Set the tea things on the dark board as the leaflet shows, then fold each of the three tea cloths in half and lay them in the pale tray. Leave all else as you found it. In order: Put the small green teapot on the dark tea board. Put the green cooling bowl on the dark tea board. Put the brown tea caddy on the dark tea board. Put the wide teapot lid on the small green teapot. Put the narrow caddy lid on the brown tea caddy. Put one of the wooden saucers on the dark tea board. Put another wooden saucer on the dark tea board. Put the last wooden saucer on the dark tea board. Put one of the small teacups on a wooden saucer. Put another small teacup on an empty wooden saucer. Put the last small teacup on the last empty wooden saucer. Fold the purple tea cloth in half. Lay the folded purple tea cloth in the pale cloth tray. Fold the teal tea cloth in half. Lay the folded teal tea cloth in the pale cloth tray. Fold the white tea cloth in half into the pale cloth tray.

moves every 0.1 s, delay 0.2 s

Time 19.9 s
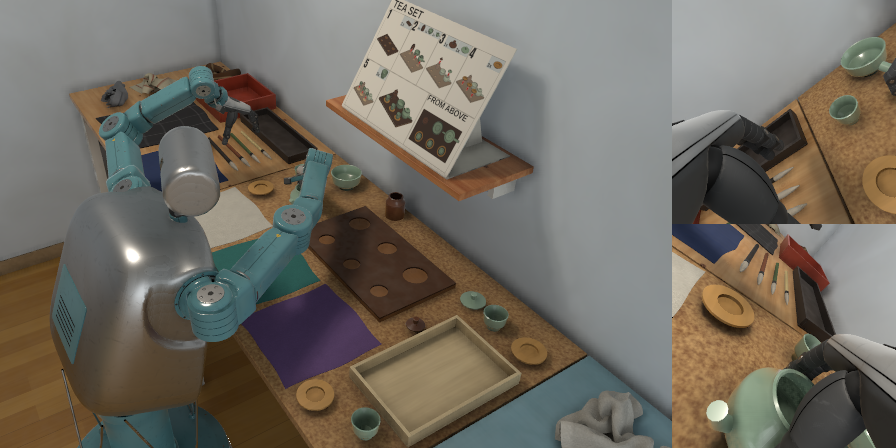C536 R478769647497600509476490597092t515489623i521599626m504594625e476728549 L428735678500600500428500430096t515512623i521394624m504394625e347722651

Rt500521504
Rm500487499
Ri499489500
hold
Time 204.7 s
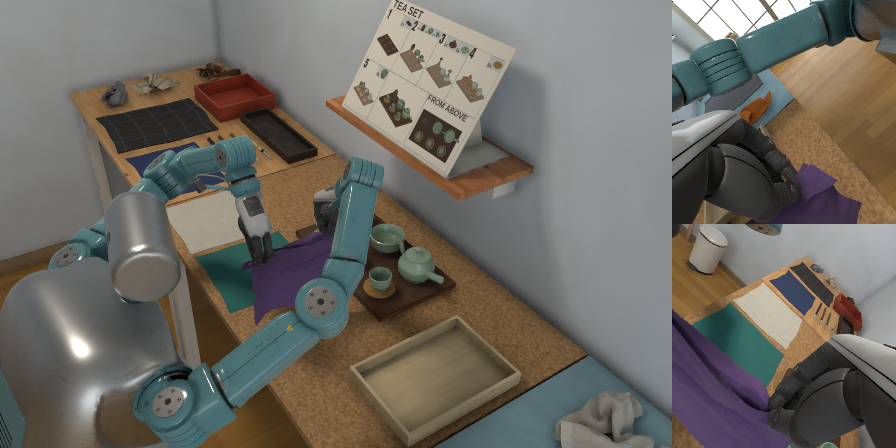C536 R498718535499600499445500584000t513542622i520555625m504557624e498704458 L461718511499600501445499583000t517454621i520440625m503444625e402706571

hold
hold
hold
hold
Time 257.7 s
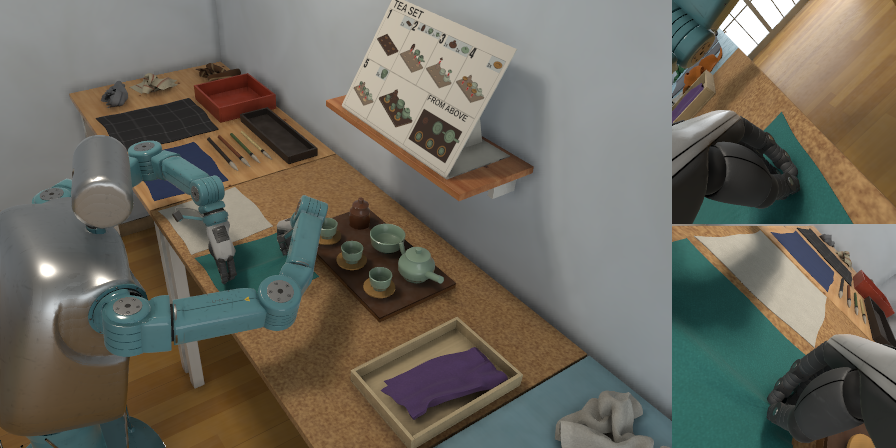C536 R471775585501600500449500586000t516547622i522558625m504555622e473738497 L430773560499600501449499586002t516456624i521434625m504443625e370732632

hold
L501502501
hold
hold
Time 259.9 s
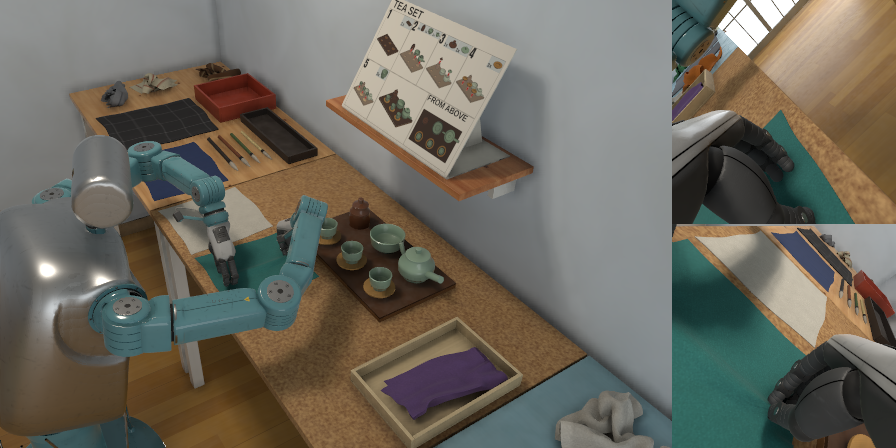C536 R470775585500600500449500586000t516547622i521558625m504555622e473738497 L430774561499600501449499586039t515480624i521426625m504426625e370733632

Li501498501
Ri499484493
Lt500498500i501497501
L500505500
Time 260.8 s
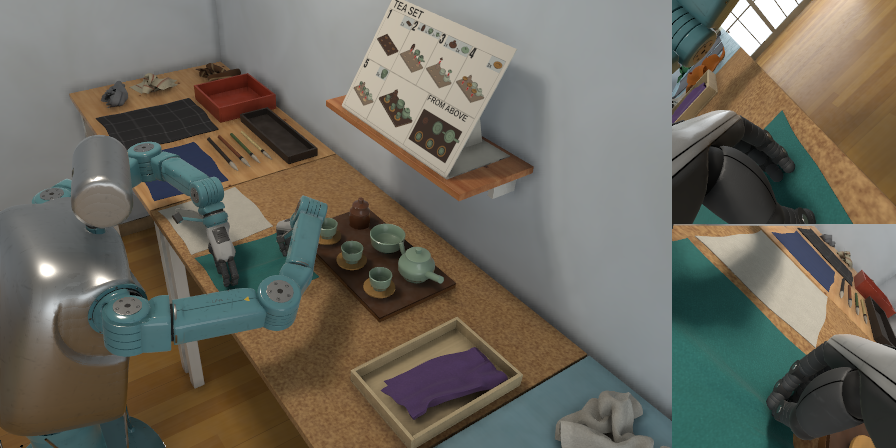C536 R470775585500600500449500586000t514551620i522554624m504556623e473739497 L431774560500600500448500585039t515481624i521428625m504426625e369733632

Rt502500501i499497501m500497501 Lt500501500
Ri500496500m500496500 Li500497500
Ri500495500m500495500
Ri500494499m500494500 Li501498499
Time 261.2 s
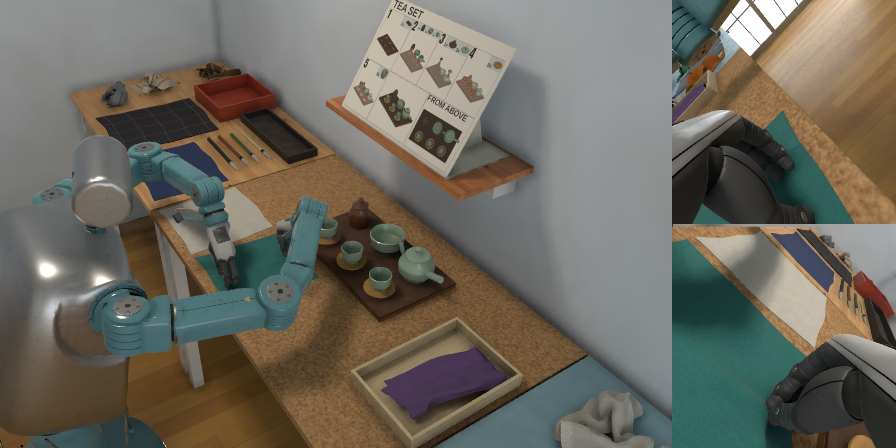C536 R470775585500600500449500586000t513545624i521554626m504555625e473738497 L431774560500600500448500585039t515480624i521425626m504426625e369733632

Rm500494500
Rt502505498i499494498m501497499
Rt503516494i498488495m501495496 Li500500501
R501502499t504526489i497482492m501492495 Li500501500
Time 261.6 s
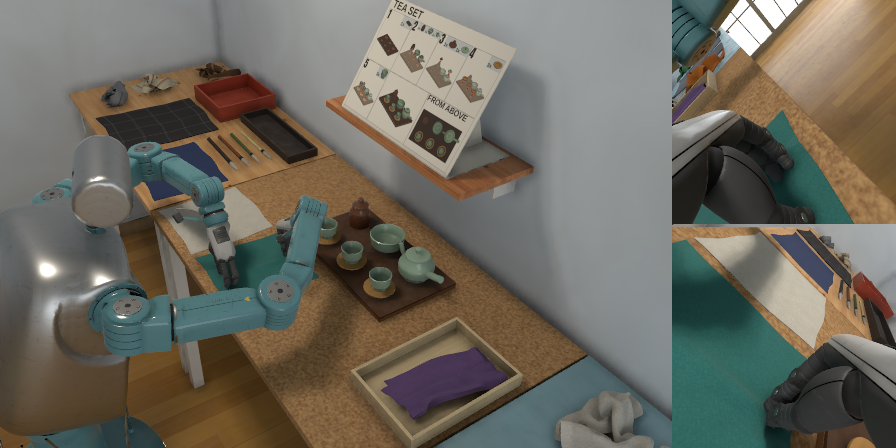C536 R470774585500600501448500586000t514544625i522551626m503551626e473738497 L431774560500600500448500585040t515480624i522424625m504426625e369733632

R501500499t505527488i497481491m501491495 Li499501500
R501498500
R500496500
R500495500t505523489 Li500501500
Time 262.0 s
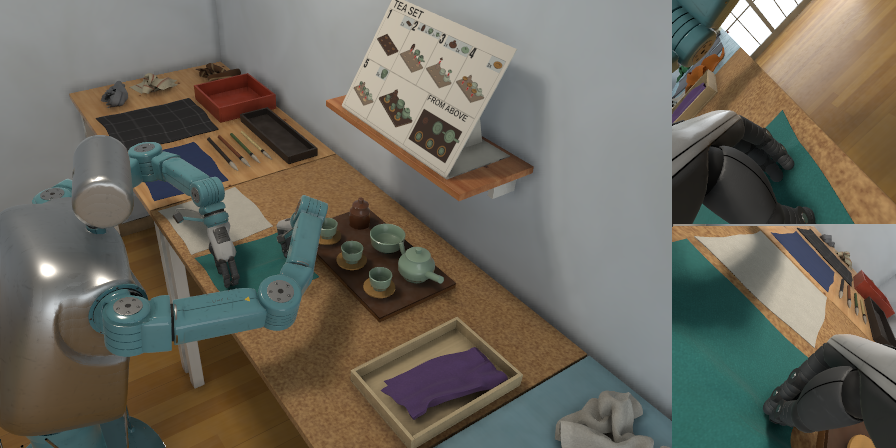C536 R471774585500600500449500586000t513548624i522549625m504551625e473738497 L431774560500600500448500585040t515480624i521425625m504426625e369733632

R500495500m500491495
hold
Rt502501499i499497499m500498499 Li500501500
Ri499498499m500498499
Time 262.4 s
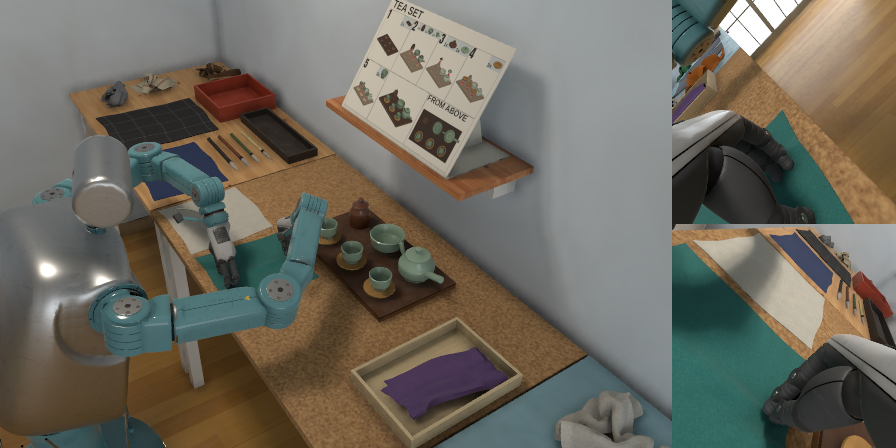C536 R471772585500600500449500586000t513548624i522549625m504551625e473737497 L431774560500600500448500585040t515480624i521425625m504426625e369733632

Rt502497501i499500500m500499500 Li500502501
Rt501499500
Rt501499499i500501500m499500500
Rt501499499
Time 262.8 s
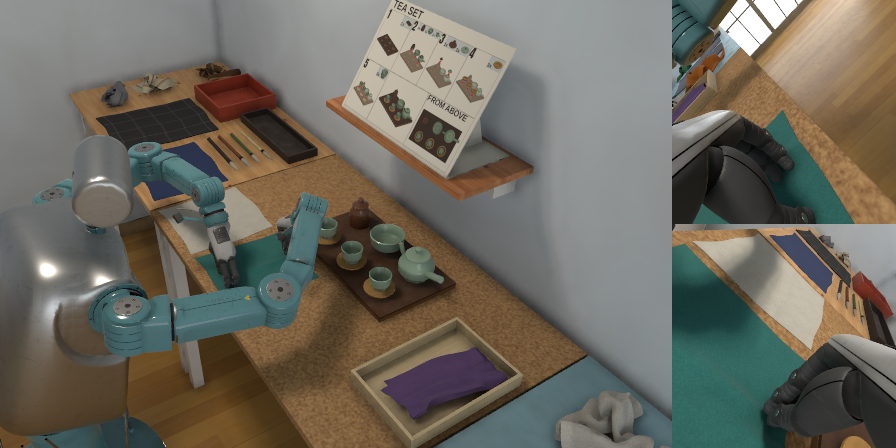C536 R471772585500600500449500586000t513544624i522550625m504551625e473737497 L431774560500600500448500585040t515480624i521425625m504426625e369733632

Rt501500500 Li500502499
Rt501501499i501501500
hold
Rt502501500i501503501
Rt502502499i501502500
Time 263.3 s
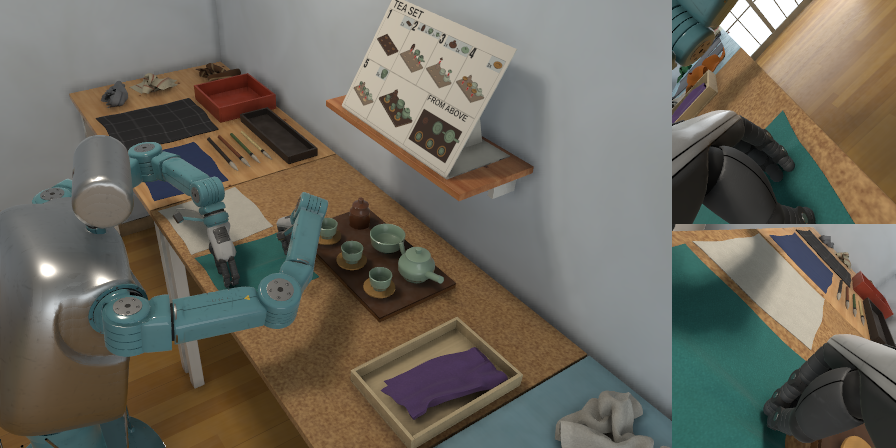C536 R471772585500600500449500586000t512543624i522548625m503551626e473737497 L431774560500600500448500585039t515480624i521426625m504426625e369733632

Rm501499499
Rt501501499i500502500 Li499501500
Rt501502499i500502500
Ri501503501
Rt501495501i502511503m500506501
Rt501483501i501521502m499518502
Rt500476501i501525501m500520501
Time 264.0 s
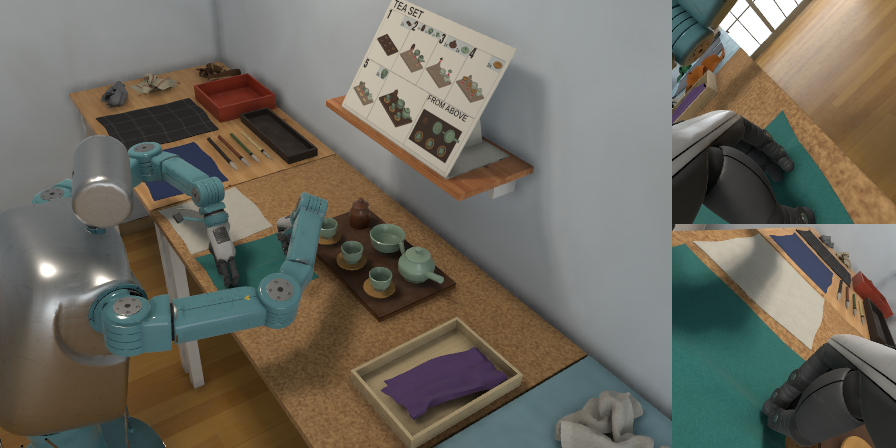C536 R471772585500600500449500586000t513542623i522549625m504551625e473737497 L431774560500600500448500585039t515480624i521426625m504426625e369733632

Rt500480500i500520500m500515499 Li500501499
Rt501489500i499510499m501509499
Li501500500
Rt501500500i499500499
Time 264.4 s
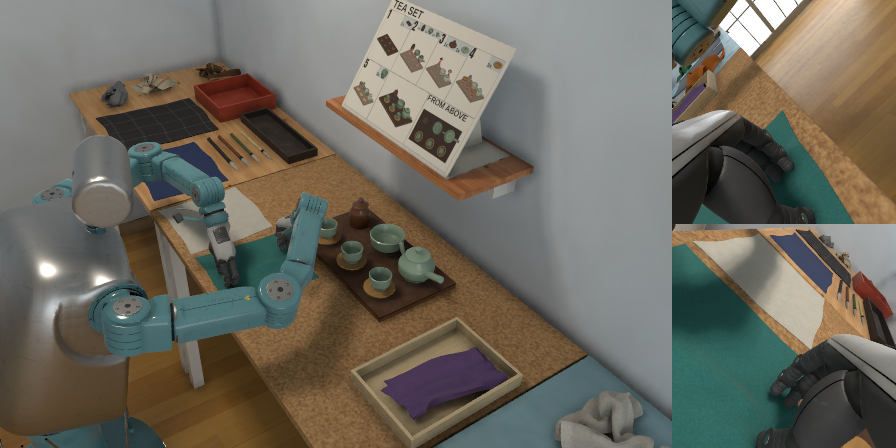C536 R471772585500600500449500586038t513520624i524574627m504571626e473737497 L431774560500600500448500585039t515480624i521427625m504426625e369733632

Ri499500499
Li500499500
hold
Ri499499500
Rt501501501
Li500499501
hold
Lt499501500i500498501
hold
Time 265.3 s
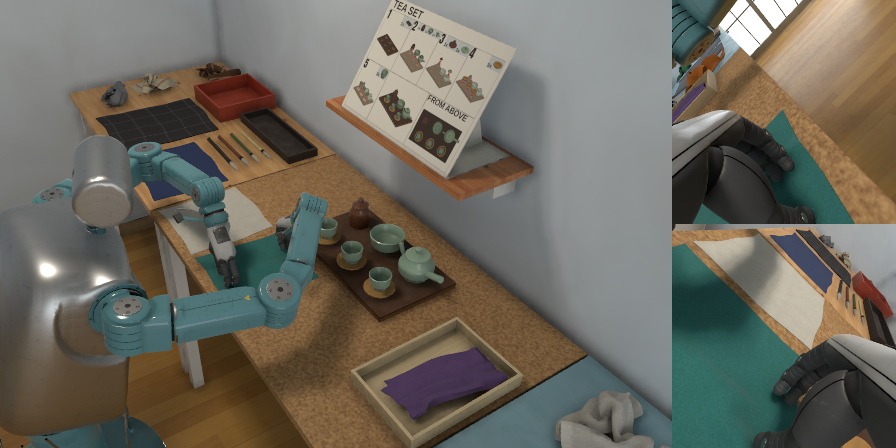C536 R471772585500600500449500586040t515519625i521574626m504574626e473737497 L431774560500600500448500585039t515480624i521427625m504426625e369733632

R500501500 Li500498500
hold
R500502500499500500500 Lt501500500
R499502500
R499502500 Li500497500
R500502500
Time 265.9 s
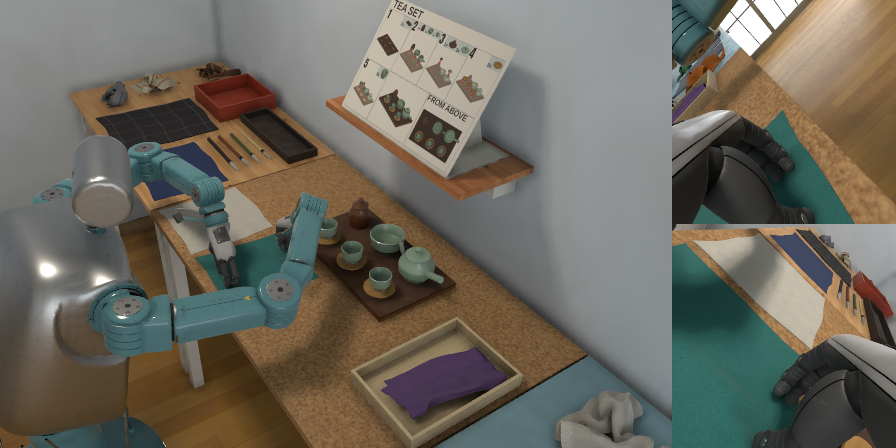C536 R471773585500600500449500586040t515520625i521574626m504574626e473737498 L431774560500600500448500585039t515481624i521427625m504426625e369733632

hold
hold
Lt500501500i500497500m500499500
R500501500 L500502500t500503500i500495500m500497500
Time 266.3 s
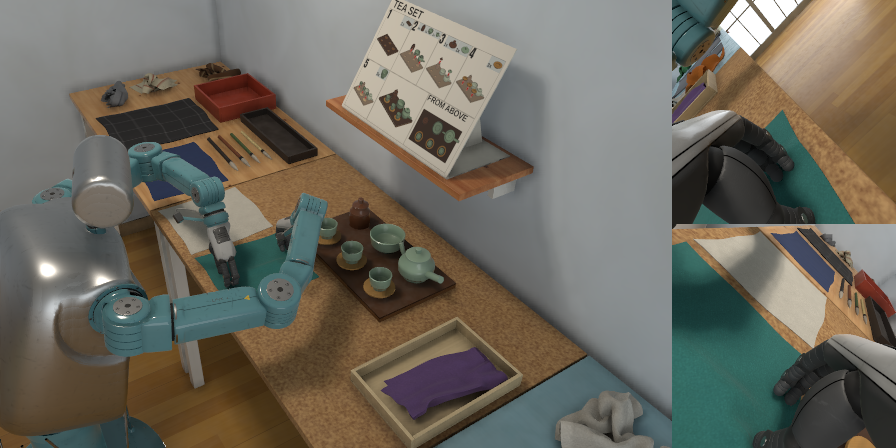C536 R470774585500600499449501586040t515520625i521574626m504574626e472738498 L431774560500600500448500585040t515480624i521425625m504426625e369733632

R500503499 L500503500
R500505499 L500503500t500504500
R500506500 L500504500
R500506500 Lt500504500
R501506500 L500505500t501505501i500495501
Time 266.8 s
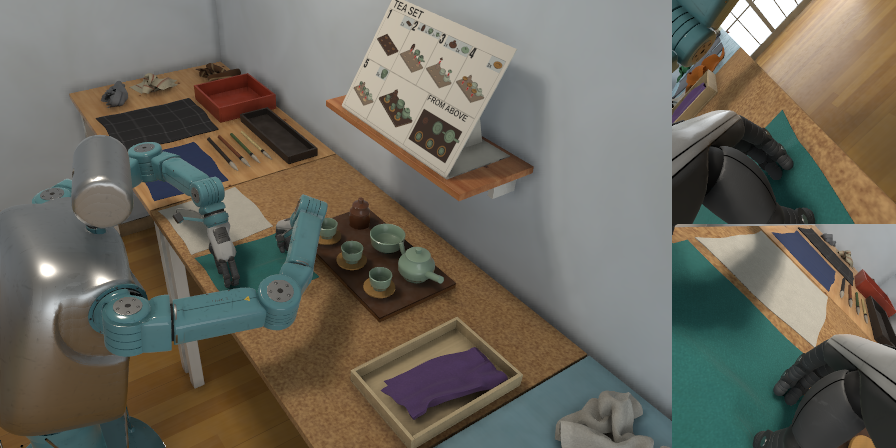C536 R470774585500600499449501586040t515520625i521574626m504574625e472738497 L431775560500600500448500585042t515481624i521424625m504424625e369733632

Rt500500499
hold
R501505500i500501500 Li501494501
Lt501506500
Ri501502500m499501500
Li501493500
R501505500 L499504501
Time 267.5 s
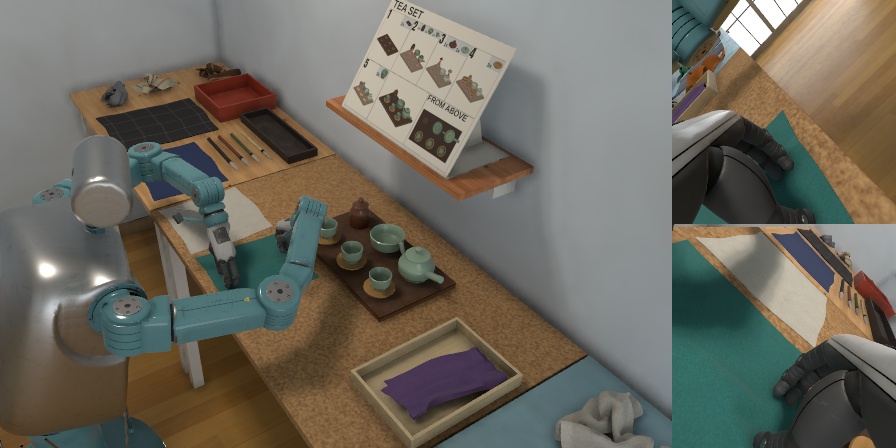C536 R470775585500600500449500586039t515519624i521573625m504573625e472739497 L431774560501600500448500585043t515482624i521425625m504423625e370733632

Rm500501501 Li501492500
Rt500501501 L500504500
Ri500502500 Li500494501
Lt500501500i500498500
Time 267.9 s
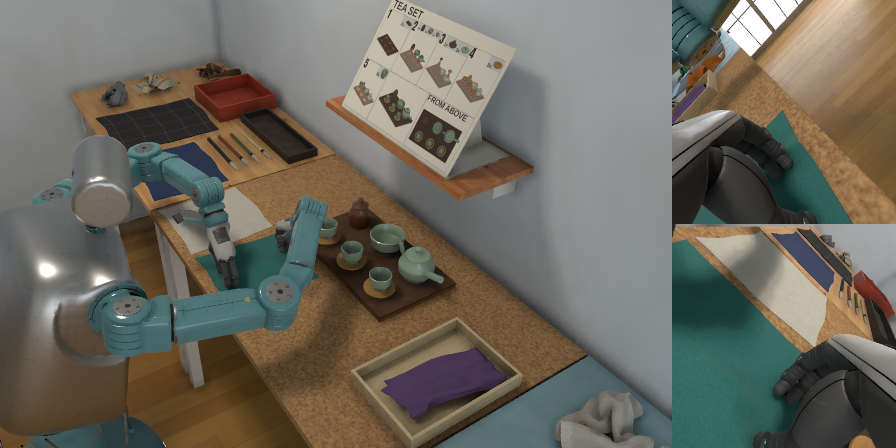C536 R470775585500600500449500586040t515519624i521573625m504574625e473739497 L431775560501600500448501585046t515484624i521423625m504423625e369733632

Lt500493500i499504500m500502500
Rm500502501 Lt501487498i499508499m500503499
Rt500505500i500498501m500498501 Lt501481497i499512499m500505499
Rt500506499i500496500m500496500 Lt502475494i500517497m500507498
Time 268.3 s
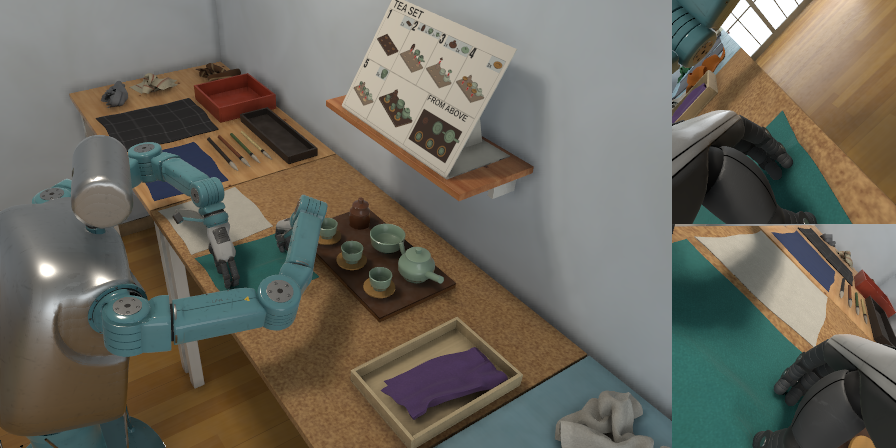C536 R470775585501600499449501586040t515520625i521575625m504574625e472739498 L431775560501600500448501585046t515484624i521422625m504424625e369733632

R500506500500500501500t500507499i500495500m500495500 L500505502t502480495i500518497m500508499
Rt500506500i500494500m500495500 Lt501486496i500517496m500508499
Rt500501500i500495500m500499500 Lt498513505i500495502m500498502
Ri500495500 Lt498512506m500501502
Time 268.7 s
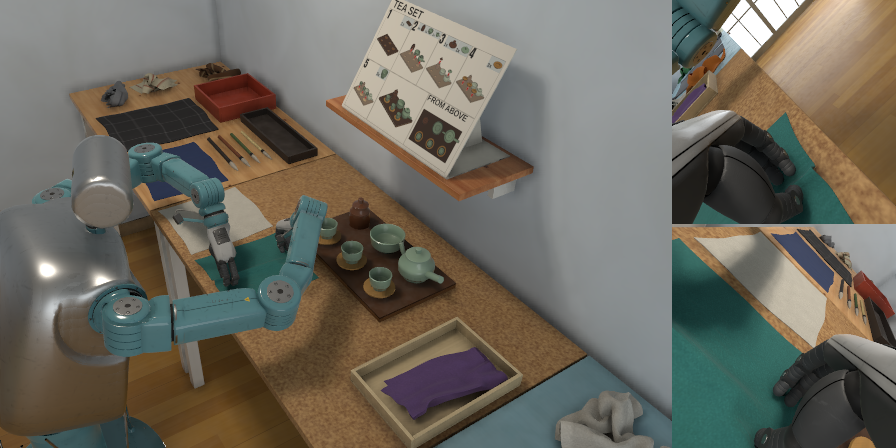C536 R470775585500600500449500586035t515523624i521572625m504572625e472739497 L431775560501600499448501585010t517458619i521434624m504432623e370734632

R501506500i500494500 L500505502t498510505m500502502
Lt500500502
Ri500496500m500501500 Lt500498501m500504500
Rt501512498i500492498m500496499 Lt500497500m500505500
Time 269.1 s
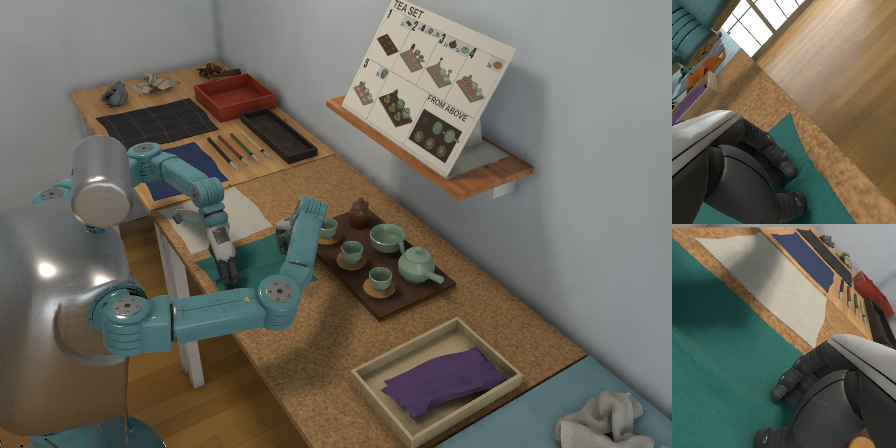C536 R470775585500600500449500586033t515522625i521567626m504571625e472739498 L431775560501600499448501585017t515466624i521433625m504434625e369734632

Rt502522494i499486495m500493498 Lt500496500m500501500
Rt502527491i499481493m500490497 Lt500496500
R502505498i499483494m500492498 Lt500499500i501500500m500501500
Rt501511496 Lt500490496i500507498m500505498
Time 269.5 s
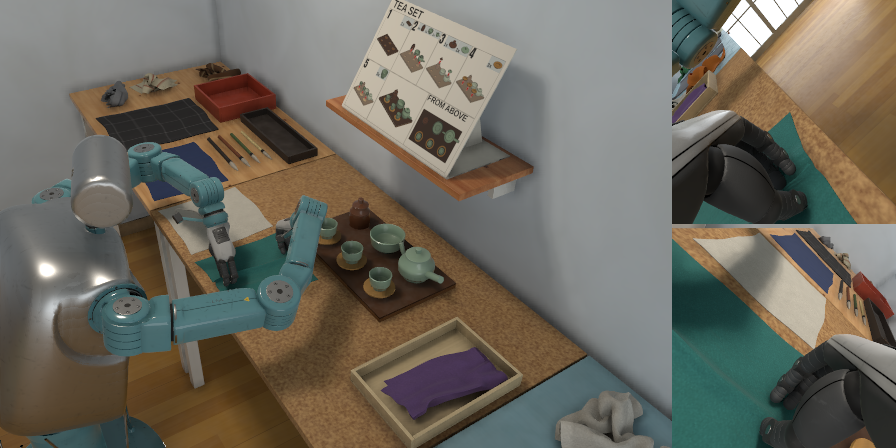C536 R470775585499600500449499586013t516536622i521561624m504566624e472739498 L431774560501600500448501585016t516464625i521431625m504436625e369733632

Ri500491497 Lt501481492i500514496m500508497
Rt501511496i500489497m501497500 Lt502474489i499517495m501509496
Rt501512496m500497500 Lt502477490
Rt501513496i499487496m500496500 Lt502486493i499507498m500504499
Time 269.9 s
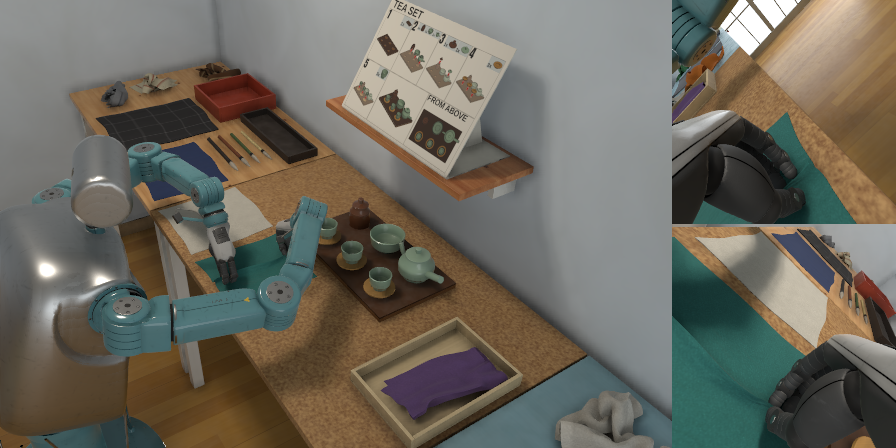C536 R470775585500600500449500586002t517542620i521556623m504560622e472739497 L431775560500600500448500585001t516456622i521439623m504442623e369733632

Rt501514495i498486495m500496499 Lt502485493
Rm500496499 Li500508498
Rt501515493i498484494 Lm500504499
Lt502484493m501505499
R502504500t502516494m500497500 Lt502484493i500509498
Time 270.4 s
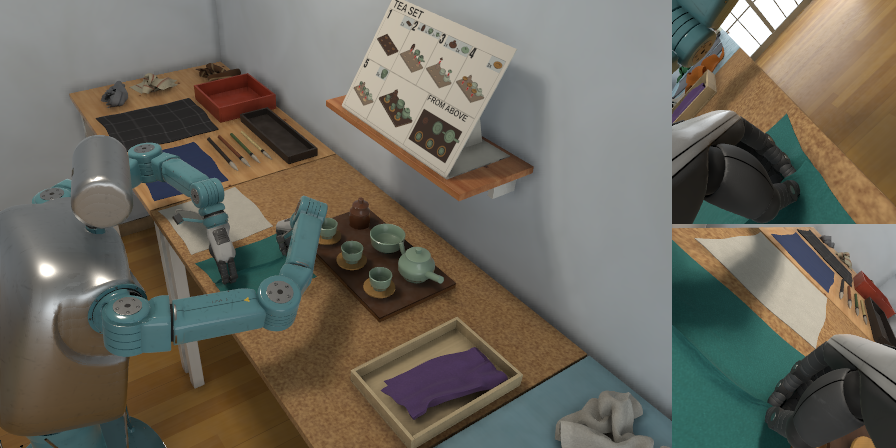C536 R470775585500600500449500586000t517542621i521556624m504557622e472739497 L431775560500600500448501585000t515454621i520440623m504443623e369734632

Rt502516493 L500504501
R502504500t503517493i501483493 Lt502483492i499509497m500505498
R502503500t503517493i501482493m501497499 L500504501i499510497m500506498
hold
Rt502518493m500497499 L500503501
Rt501519492i499482493m500497499 Lt502482492
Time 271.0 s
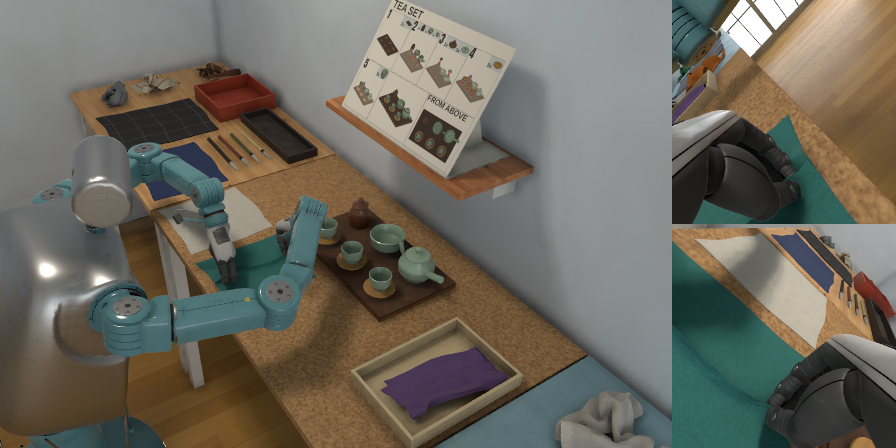C536 R470775585500600500449500586000t516542622i521555625m504555623e472739497 L431775560501600499448501585000t516454622i521441624m505444624e369734632

Rm500497499
Ri498481492m500496498
Rt501519492 Lt502482491i500511496m500507497
hold
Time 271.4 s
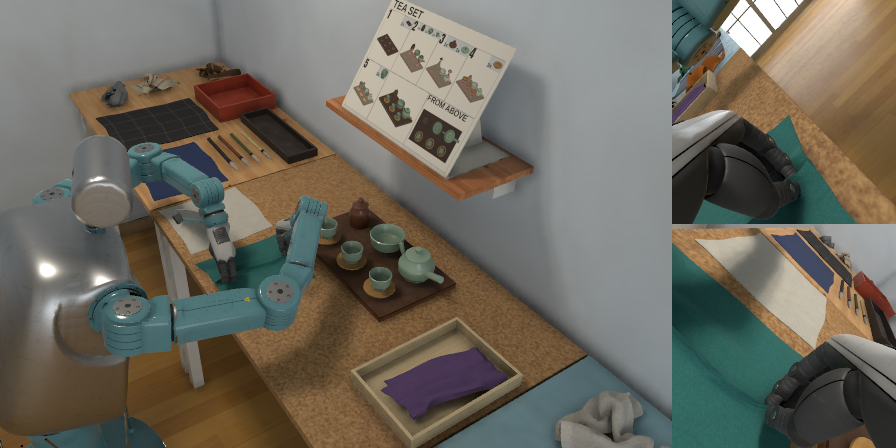C536 R470774585500600500449500586000t517543622i523554626m505554623e472739497 L431775560501600500448501585000t516454622i521441624m505444624e369734632

hold
Lt502482491i499511496
Rt502517492
L500503500
R502502499 L500502500
R502500499 L500499500
R502497500 L500496500
R501492500 L500492500
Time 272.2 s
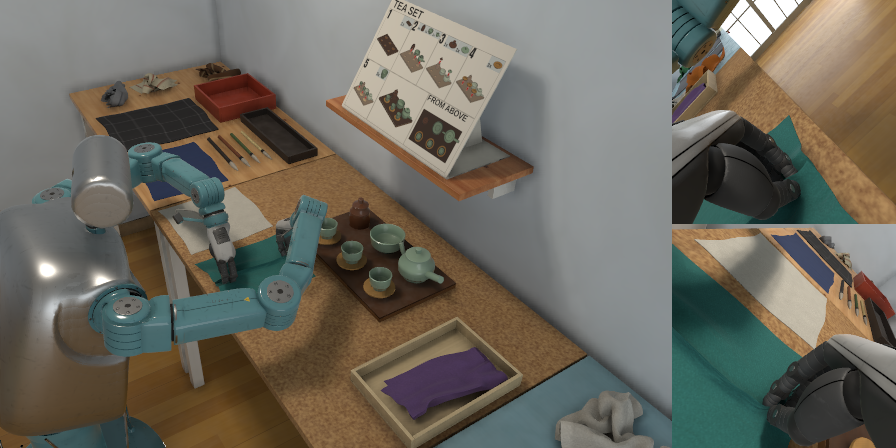C536 R470774585500600500449500586000t516545622i525553625m504554623e472739497 L431775560500600500448501585000t516454622i521441624m504444624e369733632

R500488500 L500488500
R500485500 L500486500
R501484500 L500484500
R501482500 L500482500
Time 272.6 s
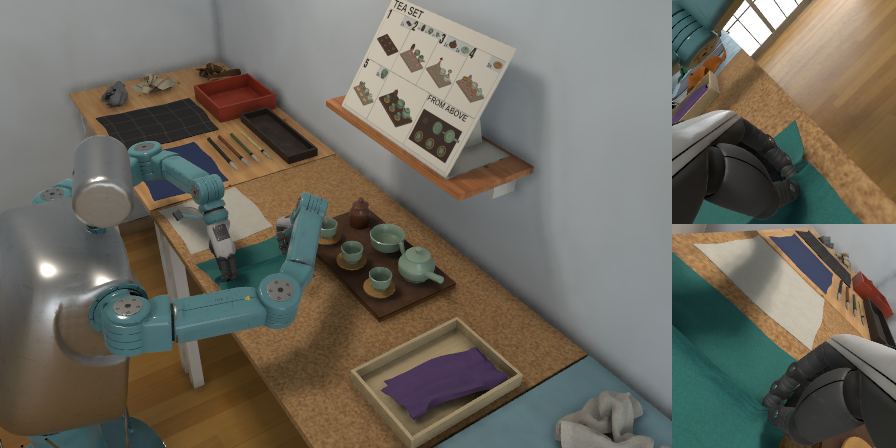C536 R470771585500600499449500586000t515545622i525552625m504554623e473737498 L431772560500600500448500585000t515454622i521441624m504444624e370732632

R500480500 L500480500
R500479501 L500479500
R500479500 L500479500
R500480500 L500480500
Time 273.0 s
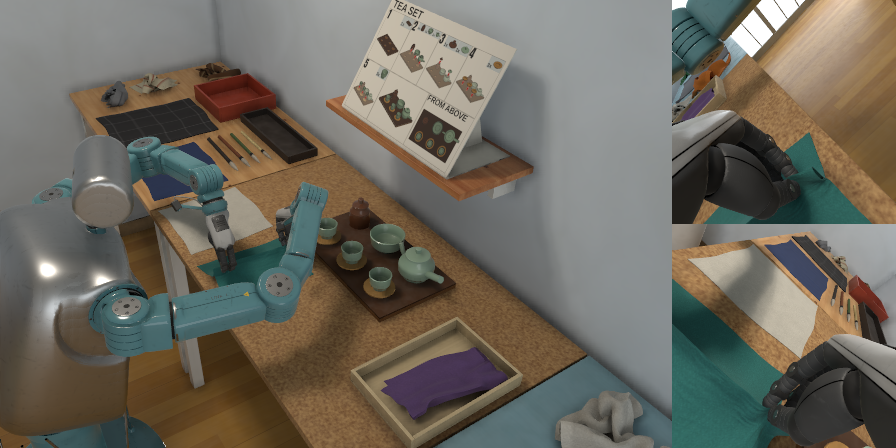C536 R470764585500600499449500586000t515545622i525552625m504554623e472733499 L431764560500600500448500585000t515454622i521441624m504444624e370728631

R500480500 L500480500e501486498
R500480501 L500479500
R500479500 L500479500
R500479500500500499500e498485502 L500479500
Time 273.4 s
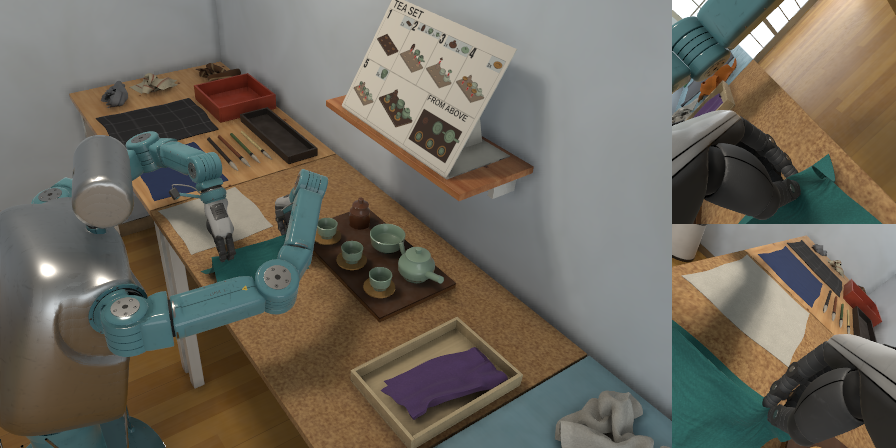C536 R470755585500600499449500586000t515545622i525552625m504554623e472729500 L431755560500600500448500585000t515454622i521441624m504444624e371723631

R500479500e497486502 L500480500
R500480500e497485503 L500480500
R500480500e496487504 L500479500
R500480500 L500480500
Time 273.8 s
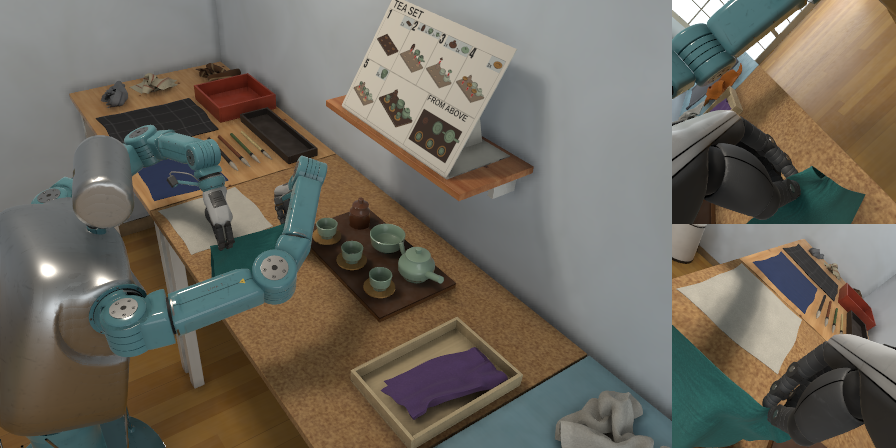C536 R470746585501600499449501586000t515545622i525552625m504554623e471723501 L431746560500600500448500585000t515454622i521441624m504444624e371719630

R500481500 L500481500
R500484500 L500484500
R500486500 L500486500
R500488500 L500488500
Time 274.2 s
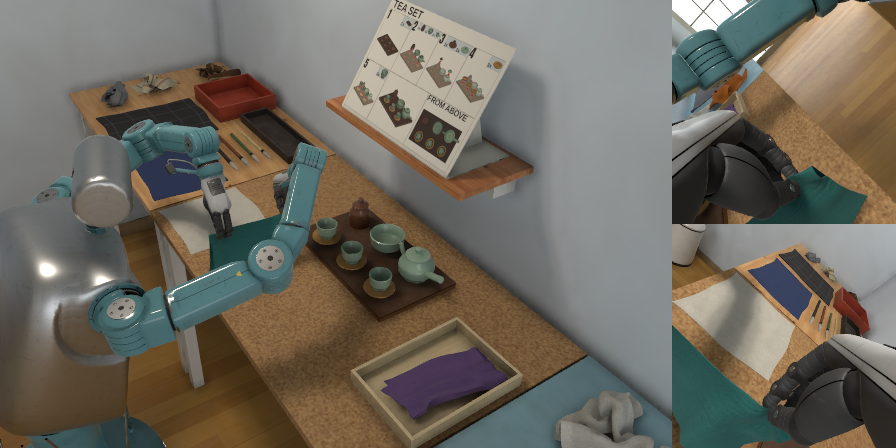C536 R470738585500600500449501586000t515545622i525552625m504554623e469718503 L431738560500600500448500585000t515454622i521441624m504444624e372714628

R500491500 L500491500501500500500
R501494501 L500494500
R500496501 L500496500
R500498500
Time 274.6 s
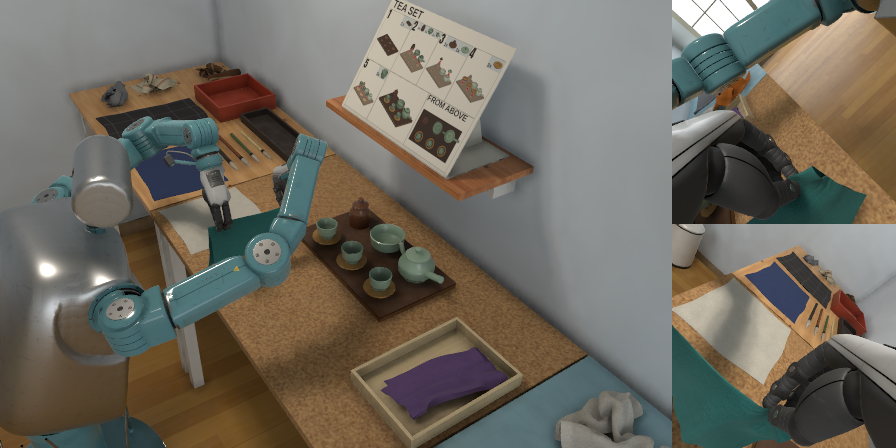C536 R470733585500600499449501586000t515545622i525552625m504554623e468715505 L431733560500600500448500585000t516454622i521441624m504444624e372712627

hold
hold
R500500500
hold
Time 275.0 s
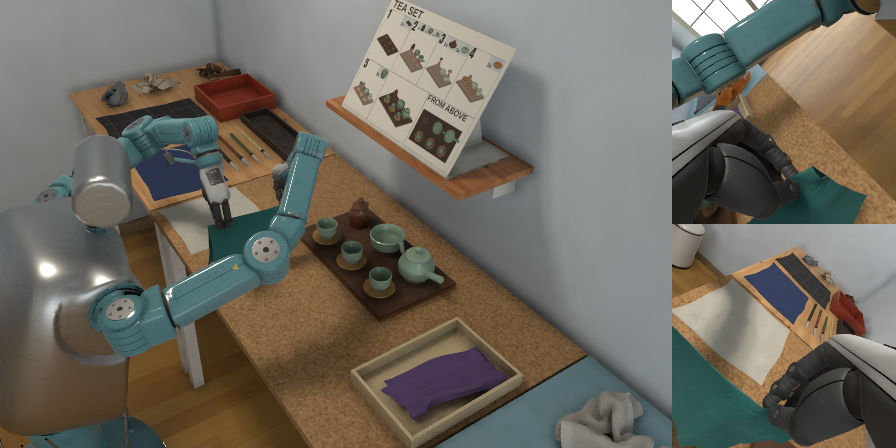C536 R470732585500600499449501586000t515545622i525552625m504554623e467714505 L431732560500600501448499585000t515454622i521441624m504444624e373711627

hold
hold
hold
L500499500
